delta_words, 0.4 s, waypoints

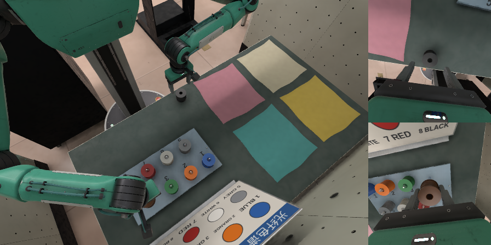R -138 686 35, 1 100 0, -83 0 -56, 50. L -31 712 513, 0 100 0, -83 0 -56, 78. Base. Camera 1610, -2 91 42, 100 2 0

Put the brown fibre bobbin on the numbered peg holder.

R left 1 down 31 near 1 tipaway 0 close 4 L right 0 B500500500
